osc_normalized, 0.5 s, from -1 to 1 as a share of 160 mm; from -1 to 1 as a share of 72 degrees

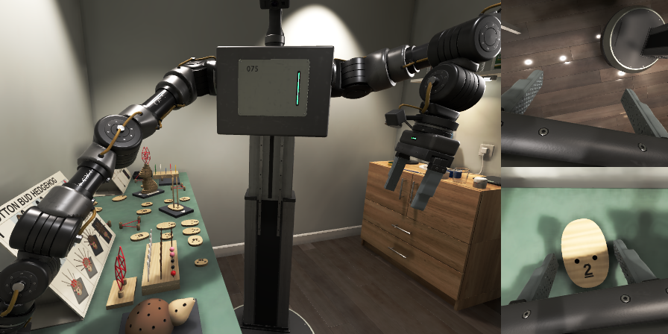R 673 -486 16, 34 -41 -85, -77 -64 0, 74. L 440 275 323, 0 -26 -97, -100 -2 0, 104. Base. Camera 962 18 480, -97 -10 -22, -10 99 2

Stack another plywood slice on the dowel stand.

[0.001, 0.001, -0.007, 0.000, 0.000, 0.000, 0.22, 0.000, 0.000, 0.000, 0.000, 0.000, 0.000, -0.89, 0.000, 0.000, 0.000]
